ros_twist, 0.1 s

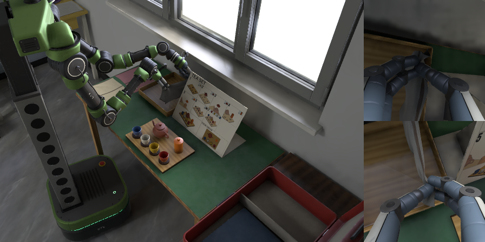R 596 -19 159, 50 -11 -86, -3 -99 11, 0, tips 0 5 141, 12 13 146, -12 17 144. L 772 4 162, 50 -14 -86, 26 -92 30, 0, tips 0 -5 141, 12 -16 144, -12 -13 146. Base. Camera -21 -1434 1338, 33 64 -69, 89 -46 0

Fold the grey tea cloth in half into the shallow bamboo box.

right_twist: {linear: {x: 0.006, y: -0.017, z: -0.054}, angular: {x: -0.04, y: -0.04, z: -0.01}}
right_gripper: {position: 0.000}
right_thumb: {thumb_x: 0.000, thumb_y: 0.000, thumb_z: 0.000}
right_index: {index_x: 0.000, index_y: 0.000, index_z: 0.000}
right_middle: {middle_x: 0.000, middle_y: 0.000, middle_z: 0.000}
left_twist: {linear: {x: 0.004, y: -0.023, z: -0.053}, angular: {x: -0.05, y: 0.01, z: -0.02}}
left_gripper: {position: 0.000}
left_thumb: {thumb_x: 0.000, thumb_y: 0.000, thumb_z: 0.000}
left_index: {index_x: 0.000, index_y: 0.000, index_z: 0.000}
left_middle: {middle_x: 0.000, middle_y: 0.000, middle_z: 0.000}
cmd_vel: {linear: {x: 0.000, y: 0.000}, angular: {z: 0.00}}
